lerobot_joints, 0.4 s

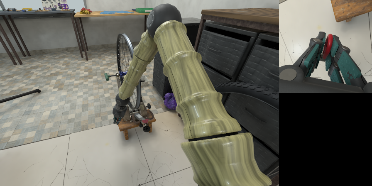R joints 124 19 7 105 -44 -8 77, 764 -271 320, 25 14 -96, -71 -65 -28, 12. Torso joints 175. Base. Head -33 36. Camera 124 -48 1039, 68 -44 -59, -54 -84 0
{"j1.pos": 123.9, "j2.pos": 19.3, "j3.pos": 7.3, "j4.pos": 105.2, "j5.pos": -43.8, "j6.pos": -7.8, "j7.pos": 77.0, "grip.pos": 11, "t1.pos": 175.0, "forward.pos": 0.0, "left.pos": 0.0, "turn_left.pos": 0.0, "pan.pos": -32.9, "tilt.pos": 35.9}

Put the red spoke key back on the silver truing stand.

{"j1.pos": 116.7, "j2.pos": 14.6, "j3.pos": 4.3, "j4.pos": 96.0, "j5.pos": -35.7, "j6.pos": -7.4, "j7.pos": 85.5, "grip.pos": 0, "t1.pos": 175.9, "forward.pos": 0.0, "left.pos": 0.0, "turn_left.pos": 0.0, "pan.pos": -32.8, "tilt.pos": 35.9}
